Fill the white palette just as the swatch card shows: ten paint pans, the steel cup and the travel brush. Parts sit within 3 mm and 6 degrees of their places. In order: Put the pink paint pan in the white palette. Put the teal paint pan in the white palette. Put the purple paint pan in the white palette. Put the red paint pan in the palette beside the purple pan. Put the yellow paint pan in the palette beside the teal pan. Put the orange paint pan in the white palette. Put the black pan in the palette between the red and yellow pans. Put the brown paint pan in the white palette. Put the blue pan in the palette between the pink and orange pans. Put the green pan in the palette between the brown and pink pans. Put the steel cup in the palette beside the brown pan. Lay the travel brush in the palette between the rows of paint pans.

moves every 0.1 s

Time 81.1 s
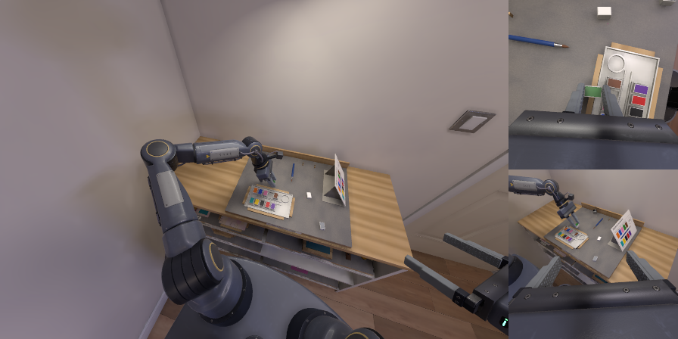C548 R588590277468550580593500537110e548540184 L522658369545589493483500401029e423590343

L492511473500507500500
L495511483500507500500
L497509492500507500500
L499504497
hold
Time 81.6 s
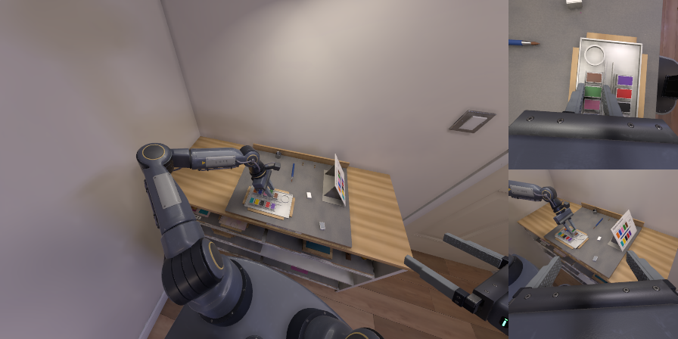C548 R588590277468550580593500537110e548540184 L519663359544589487471500404029e421593343

L500499499
hold
L500500499
L500505499
L500509499
L500508499
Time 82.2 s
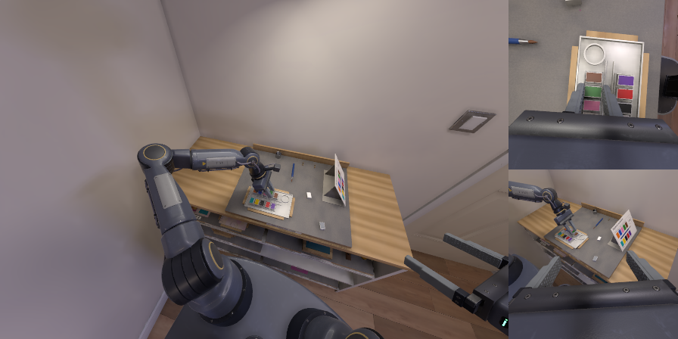C548 R588590277468550580593500537110e548540184 L519665359544589487471500404029e421594343

L500505499500500500510
L500502499
hold
hold
hold
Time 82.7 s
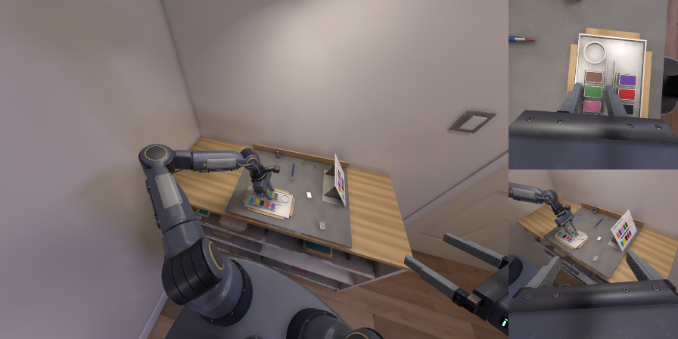C548 R588590277468550580593500537110e548540184 L519667359544589487471500404039e421595343

hold
L500492500
L501484503500499500500
L504482512500492500500
L506483522500485500508
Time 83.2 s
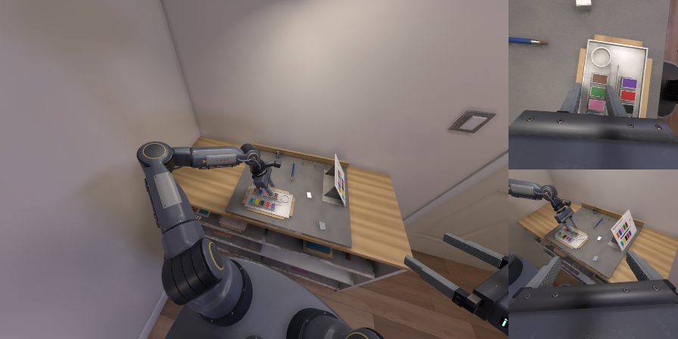C548 R588590277468550580593500537110e548540184 L520661363544589491479500402039e422592343

L507487528500482500500
L508490531500481500500
L508493531500481499500
L508494532500481499500
L507495532500481500500
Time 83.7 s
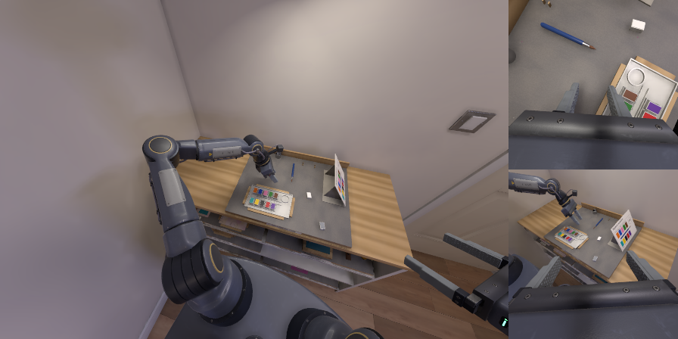C548 R588590277468550580593500537110e548540184 L524657380546589506514499401047e427587344

L507496532501481500500
L507496531501481500500
L507497532501480500500
L507498532500480500500
L507499531500481500500
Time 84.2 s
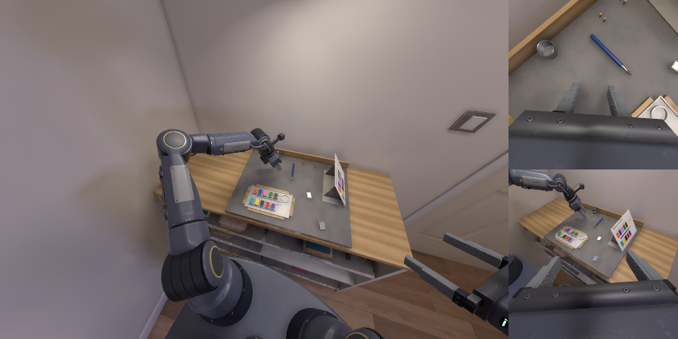C548 R588590277468550580593500537110e547540184 L528656398540589521548499412047e437583347

L507499532501481500500
L506499531501481500500
L506500530501481500500
L506500530501481500500
L507501531501481499500
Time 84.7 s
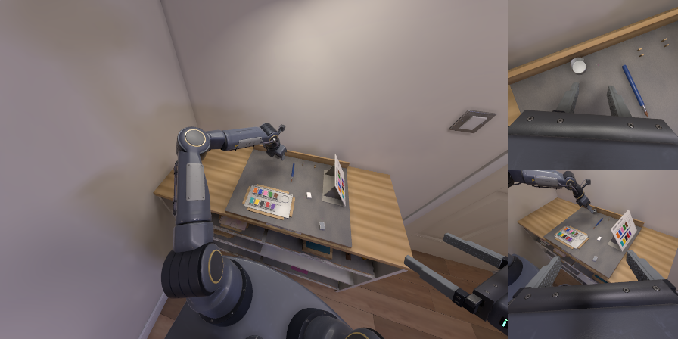C548 R588590277468550580593500537110e547540184 L531656415530589535575500434047e450584350

L506502531500481499500
L505504529500481500500
L504505527501481500500
L503505518501481500500
L500505509501482500500
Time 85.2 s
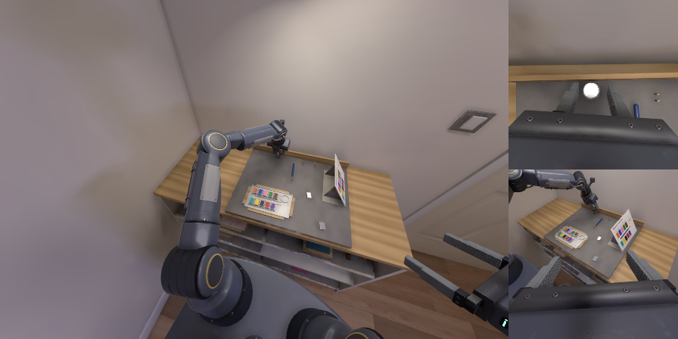C548 R588590277468550580593500537110e547540184 L534659428517589543593500464047e465588352

L499502504501489500500
hold
L500499499500499500500
hold
hold
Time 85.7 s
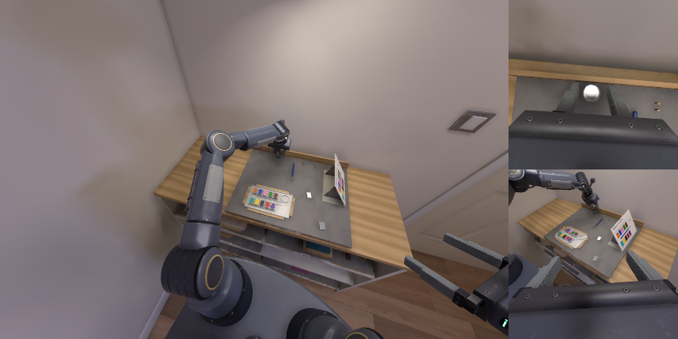C548 R588590277468550580593500537110e547540184 L534660429514588545596500471047e468588352

L498510499
L498520498
L498519498
L499510499
L500504499
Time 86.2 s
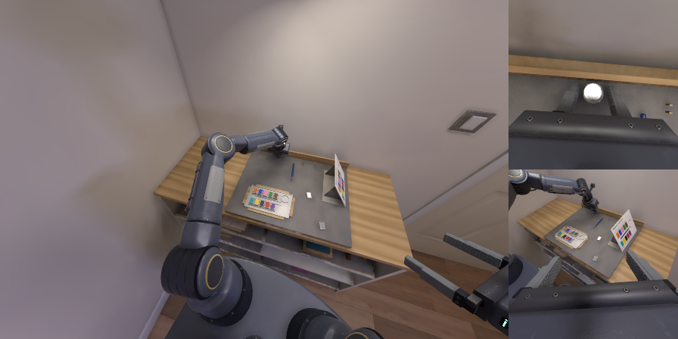C548 R588590277468550580593500537110e547540184 L533667428514588545596500471047e468591353

hold
hold
L499499499500501500482
hold
hold
hold
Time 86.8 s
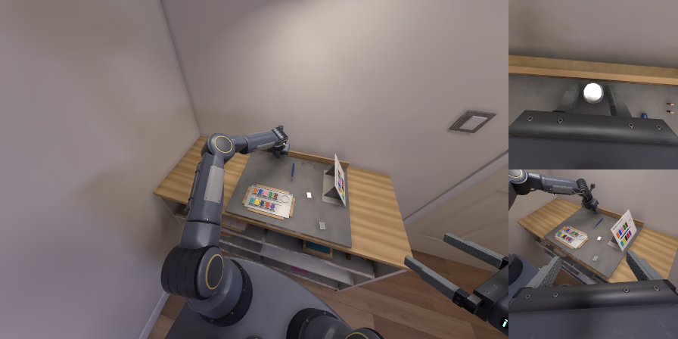C548 R588590277468550580593500537110e547540184 L533667428514588545595500470047e468592353

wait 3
L500499499500500500496
hold
hold
L500491498
L500484495
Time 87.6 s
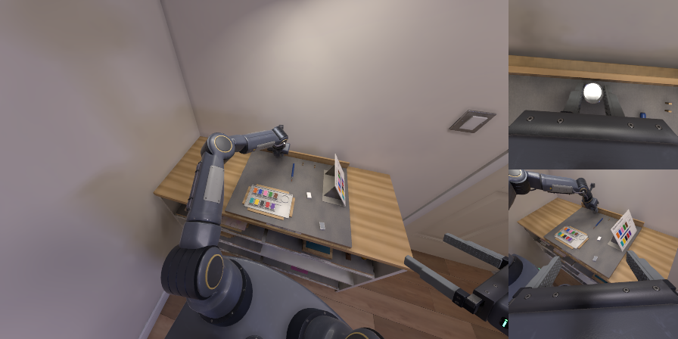C548 R588590277468550580593500537110e547540184 L533665428514588545595500470033e468591353

L500479483500503500500
L500480469500507500500e481476493
L500483456500509500500e477473491
L501488449500509500500e479473489
L502492445500509500500e483474488
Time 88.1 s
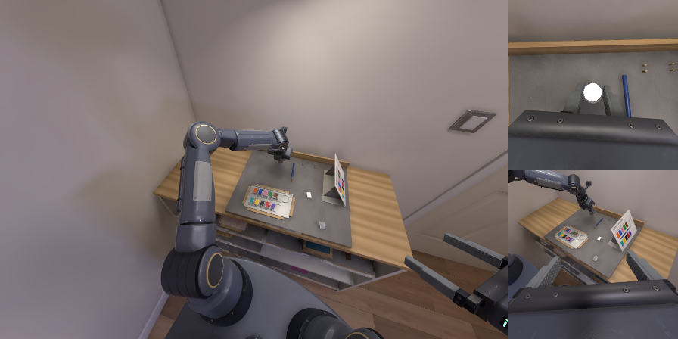C548 R588590277468550580593500537110e547540184 L534657408520588543591500458033e459578349

L502495445499508500500e487477488
L501498444499508500500e489479488
L501500446500509501500e492481489
L501502444500509501500e495483489
L501504445499509500500
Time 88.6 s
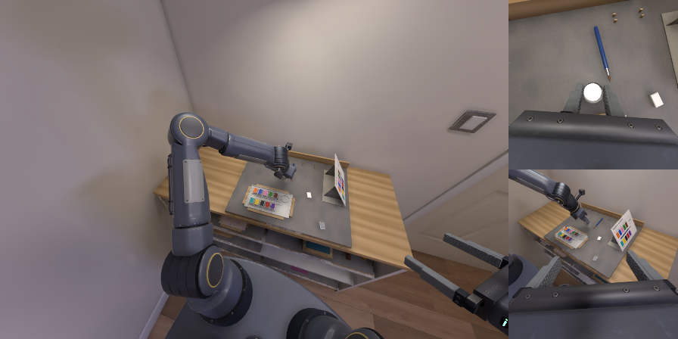C548 R588590277468550580593500537110e547540184 L535656382525588540584501445033e454566342

L501507447499509500500
L502508452500509500500
L501509461500508500500
L500511470499508500500
L500510482499509500500
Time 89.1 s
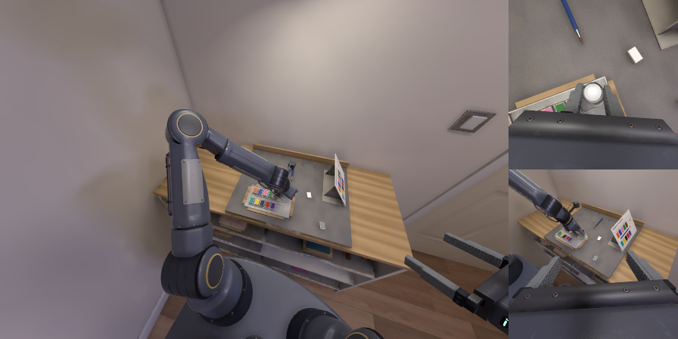C548 R588590277468550580593500537110e547540184 L535662358531589534573500432033e454563340

L501508490500509500500
L500504496
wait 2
L500499500
L500500500
L499501499
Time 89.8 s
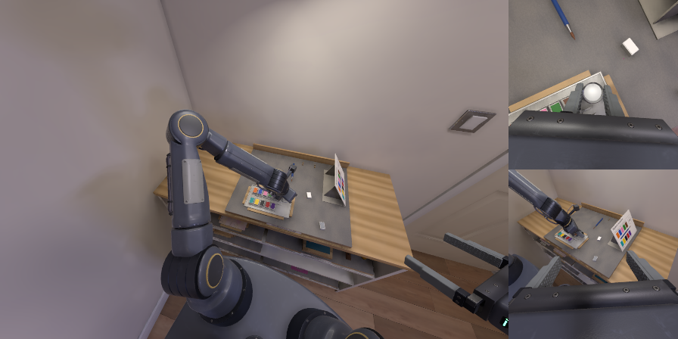C548 R588590277468550580593500537110e547540184 L536664356534589532569500427033e454564341

L499502499500501499500
L499504499
L499504499
L499504499
L499503500
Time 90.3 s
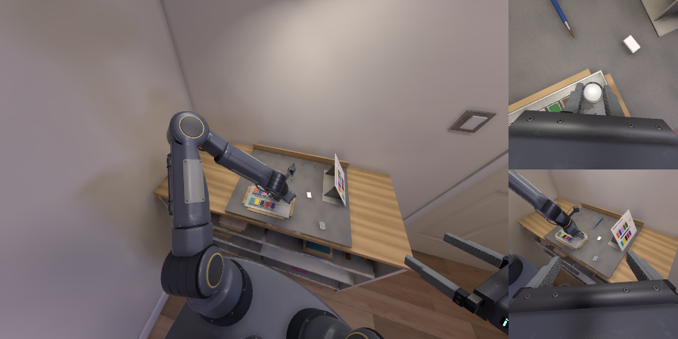C548 R588590277468550580593500537110e547540184 L536665356535588532568500427033e454565342

hold
L500501500
hold
hold
L500499500
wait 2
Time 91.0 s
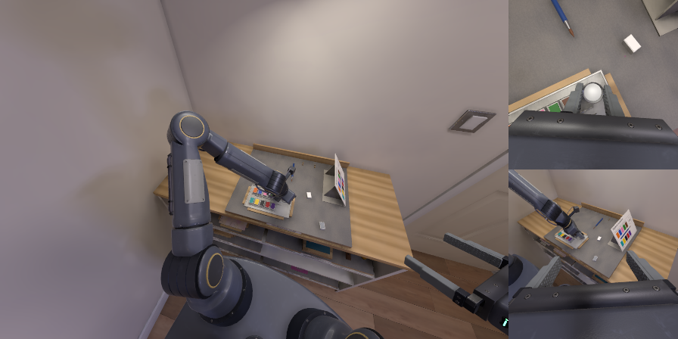C548 R588590277468550580593500537110e547540184 L535666356534588532568500427033e454565342

hold
L500500500500500499510
L500500500500500499509
hold
hold
L499499499
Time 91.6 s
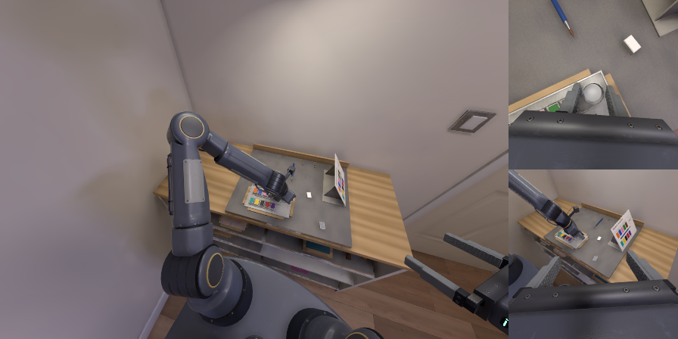C548 R588590277468550580593500537110e547540184 L536666356535588532568499427042e454566342

hold
hold
hold
L500493499500500501500
L500485501500499502500
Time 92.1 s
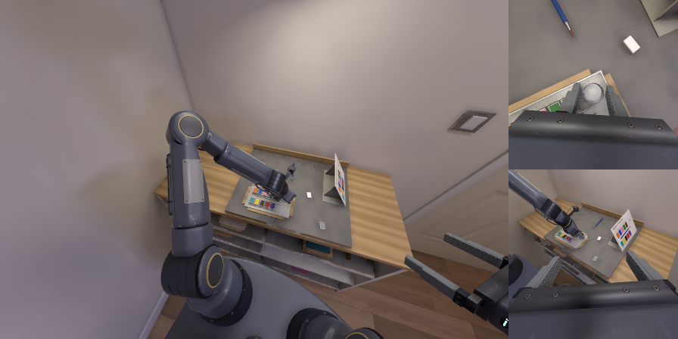C548 R588590277468550580593500537110e547540184 L535665356535588532568500427042e454565341

L502477507497494504500
L504474514494489506500
L508478521492488507500
L511486527492487507482
L512496530491487507500
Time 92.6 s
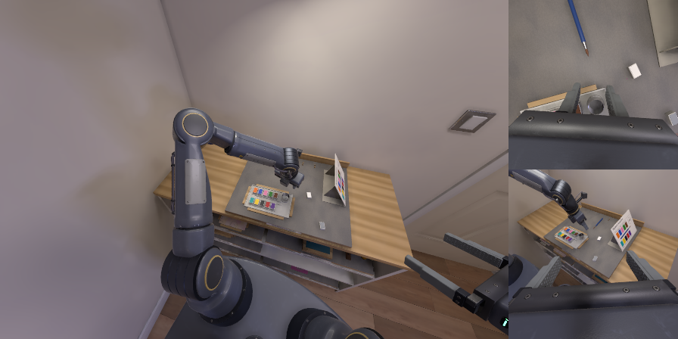C548 R588590277468550580593500537110e547540184 L539654365520594527580500440042e458562340

L513502532491487506500
L512507531491487505500
L511510529491487505500
L510513525491487505500
L508514520491487505500
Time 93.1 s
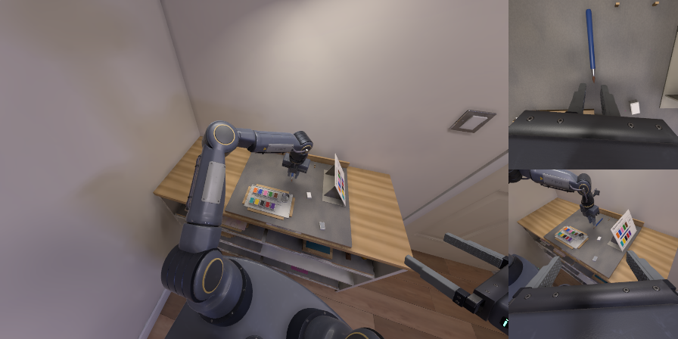C548 R588590277468550580593500537110e547540184 L546659382504599510593500463024e473576347

L504511511491487504500
L501508504491488503500
L500504500495492501500
hold
hold
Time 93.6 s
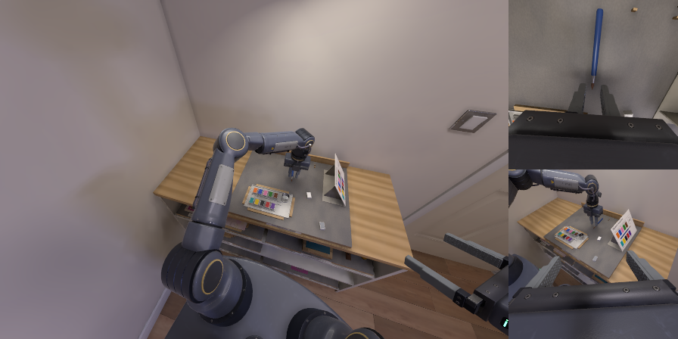C548 R588590277468550580593500537110e547540184 L546663384499600500597501476024e480583349

L499499500
hold
hold
L499499500
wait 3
L499510499
L498519499
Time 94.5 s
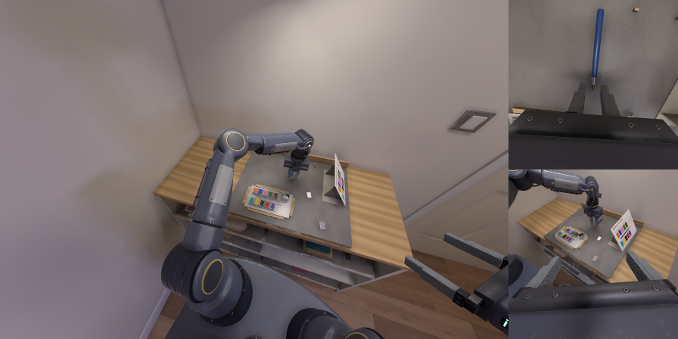C548 R588590277468550580593500537110e547540184 L546664384500600500597501476024e480584349

L498519499499500500500
L500510499
L500505499
hold
hold
L499499499500500500482
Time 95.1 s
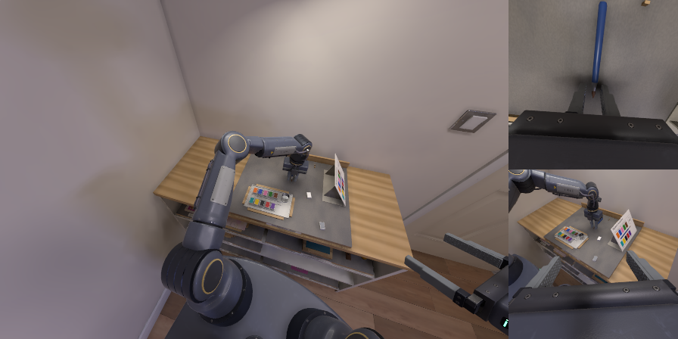C548 R588590277468550580593500537110e547540184 L546670384499600499597500476024e480587350

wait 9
L500499499
hold
hold
L499499499
hold
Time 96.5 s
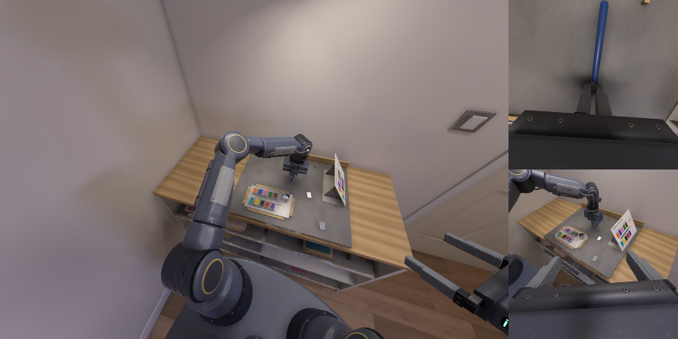C548 R588590277468550580593500537110e547540184 L546670384499600499597501476007e480587350

L499498499
L499492499
L499484498501499500500
L497479494501492500500
L494479490500485499500
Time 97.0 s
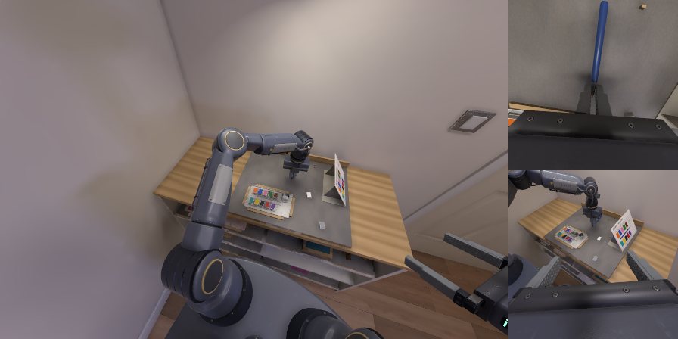C548 R588590277468550580593500537110e547540184 L545663382499600500599501484007e479583349

L492481487499482499500
L490483485500481500500
L490484483500481500500
L489486482500482500500
L489488482499482500500
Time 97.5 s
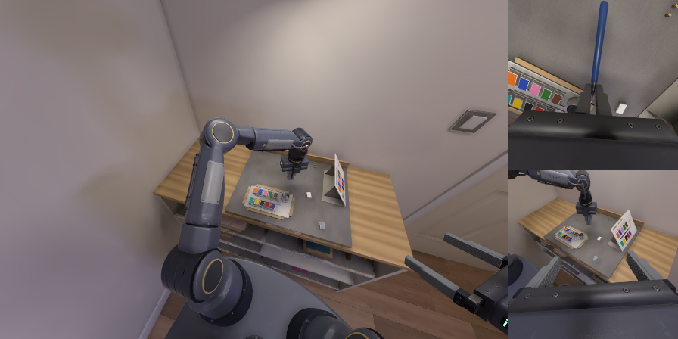C548 R588590277468550580593500537110e547540184 L540655374500600500598500518007e472572346

L488489481499481500500e487485493
L488490480500481500500e487485492
L488492480500481500500
L488493479500481500500
L487495479500481500500
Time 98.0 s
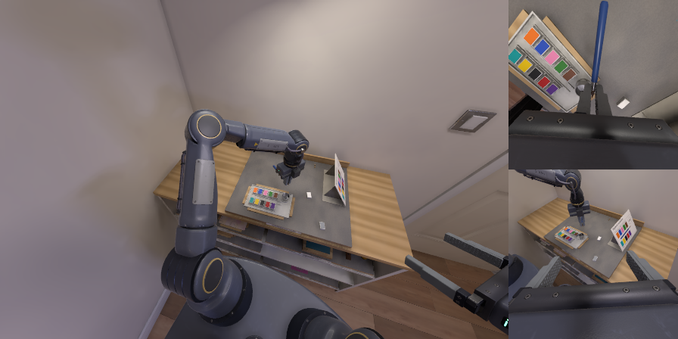C548 R588590277468550580593500537110e547540184 L534651364500600500586500551007e466564341

L487498478499481500500
L487502479499482500500
L488506480500482500500
L489509481500481500500
L491513484500481500500
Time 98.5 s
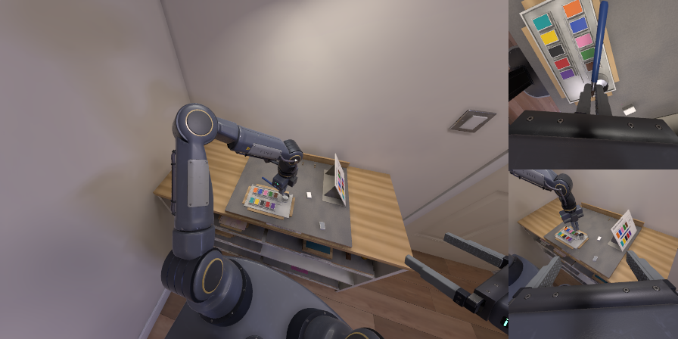C548 R588590277468550580593500537110e547540184 L528654353501600500563500578007e462557336

L491518487500481500500
L494520491500481500500
L496521494500481500500
L498517496500481500500
L499511498500483500500
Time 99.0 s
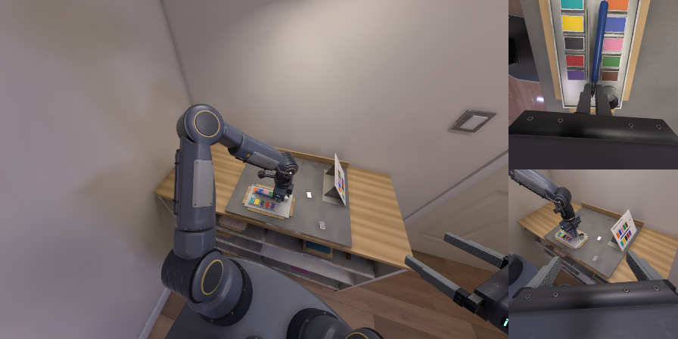C548 R588590277468550580593500537110e547540184 L526664350501600500532500595007e465557336

L500505499500490499500
L500501499500496499500
hold
hold
L499501500500501499500
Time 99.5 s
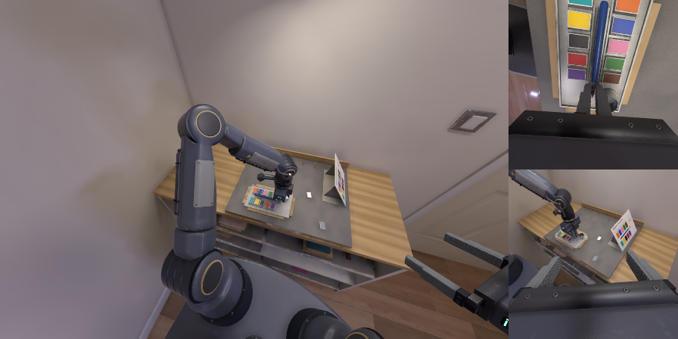C548 R588590277468550580593500537110e547540184 L526665350501600500526500596007e466557336

L499503499499501498500
L499504499499500498500
L499504499
L499504499
L500503499500500500505
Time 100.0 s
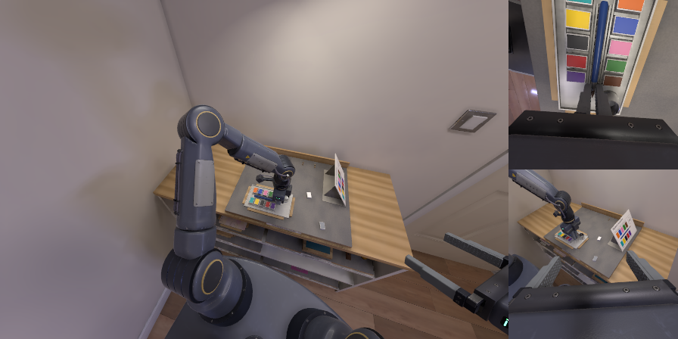C548 R588590277468550580593500537110e547540184 L526667350504600499527500596007e465558337

hold
L499500500
hold
hold
hold
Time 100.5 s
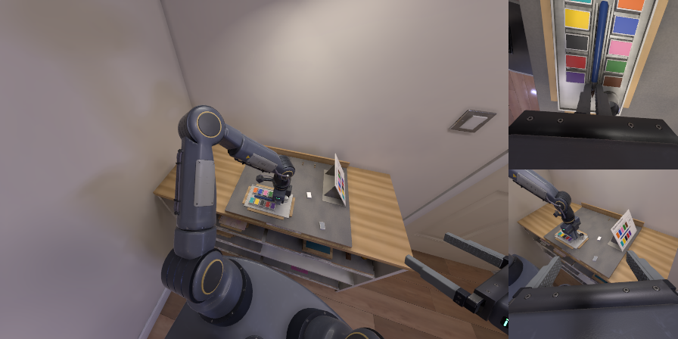C548 R588590277468550580593500537110e547540184 L526668350504600499527500596010e466558337

hold
hold
hold
hold
L500492499
L499485499
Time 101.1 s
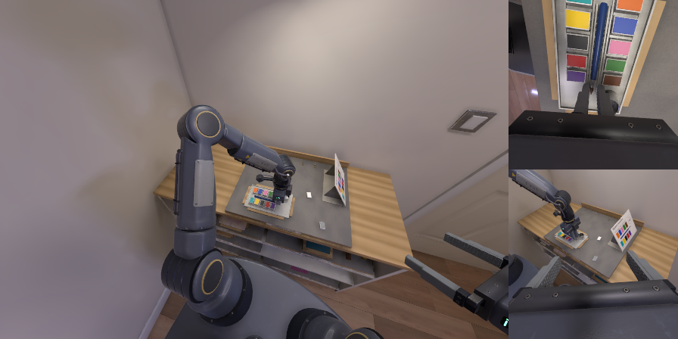C548 R588590277468550580593500537110e547540184 L526666350503600499527500596012e465558337

L496476499
L491470498500501501500
L479468496501506504500
L467468495503511507538
L460471495504513508500
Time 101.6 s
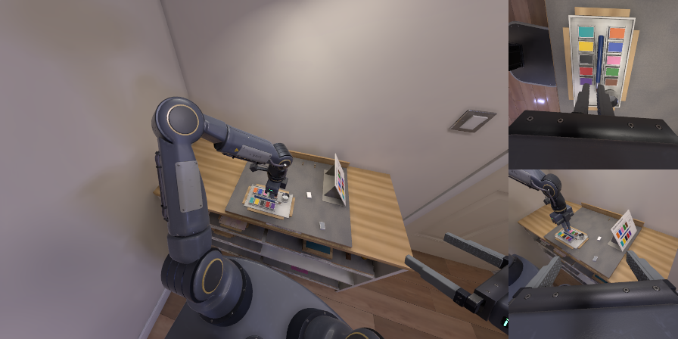C548 R588590277468550580593500537110e547540184 L518652349498600501535500594012e457549328

L458475495504512509500
L457477495504513509500
L456479495504513509500
L457481495505513509500
L462483496505513508500
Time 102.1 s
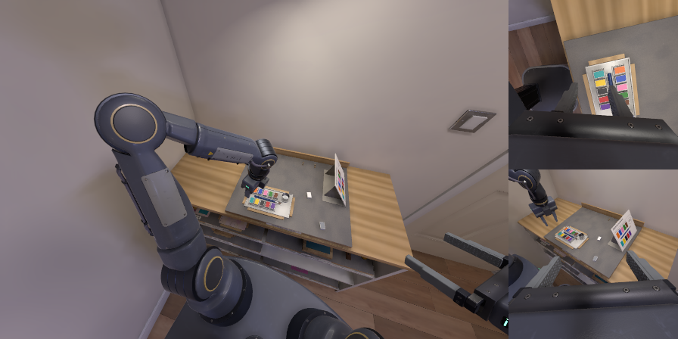C548 R588590277468550580593500537110e547540184 L493639346483598513558499581050e445539312

L471487497505513508500
L481491499506512507500
L491495500504508504500
hold
L500500500500500501500
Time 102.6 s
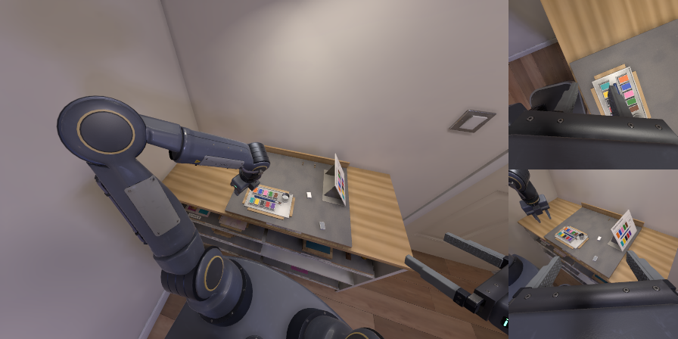C548 R588590277468550580593500537110e547540184 L486636346478595522569500572050e442536303

hold
hold
hold
hold
hold
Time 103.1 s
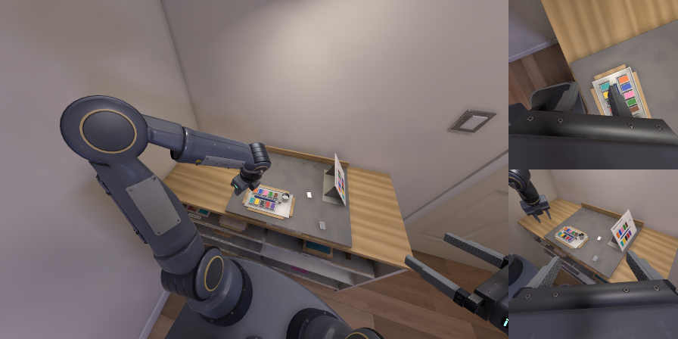C548 R588590277468550580593500537110e547540184 L486636346477595522569500572050e442536304

hold
hold
hold
hold
hold
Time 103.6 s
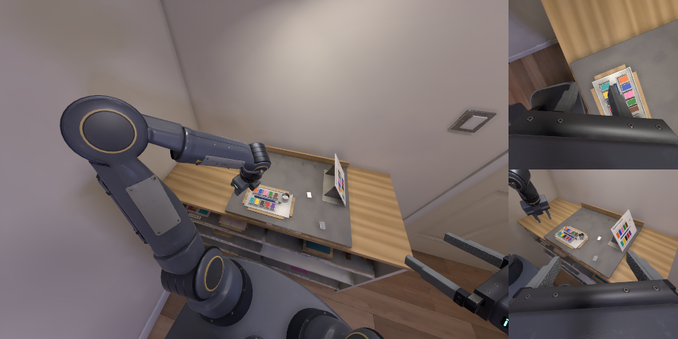C548 R588590277468550580593500537110e547540184 L486636346477595522569500572050e442536304

done
